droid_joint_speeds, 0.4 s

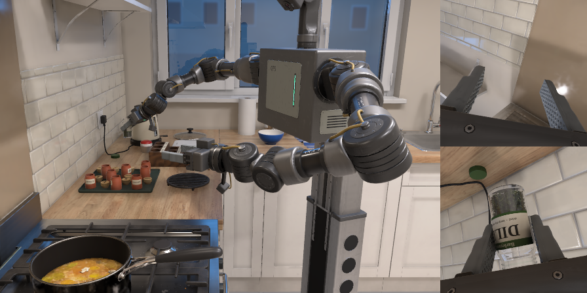R joints 79 82 -99 93 -31 -44 129, 537 -719 1097, 57 -57 -60, 71 71 0, 42. L joints 68 62 -101 124 21 -6 65, 530 157 1209, 60 -80 -3, 80 60 0, 70. Torso joints 899. Base. Camera 785 1142 1496, -35 -90 -26, -93 36 1

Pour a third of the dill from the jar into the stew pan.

[0.05, 0.08, 0.08, 0.21, -0.22, -0.09, 0.12, 0.70, 0.00, 0.00, 0.00, 0.01, 0.00, 0.00, 0.00, 0.36, 0.000, 0.000, 0.000, 0.000]
